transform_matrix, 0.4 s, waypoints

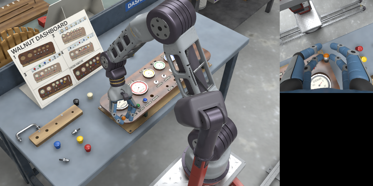R 617 76 121, -39 19 -90, 37 93 4, 20, tips 19 -18 146, 18 18 147, -18 16 149, -18 -17 149. Base. Camera 0 625 1184, 46 -48 -74, -72 -69 0
matrix: -0.844 0.372 -0.387 0.617 0.322 0.927 0.191 0.076 0.430 0.037 -0.902 0.121; gripper: 0.020; thumb: 0.019 -0.018 0.146; index: 0.018 0.018 0.147; middle: -0.018 0.016 0.149; ring: -0.018 -0.017 0.149
base: 0.000 0.000 0.000

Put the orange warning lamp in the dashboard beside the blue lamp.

matrix: -0.446 0.799 -0.403 0.629 0.541 0.599 0.591 0.022 0.713 0.046 -0.699 0.141; middle: -0.018 0.002 0.144; ring: -0.018 -0.002 0.145
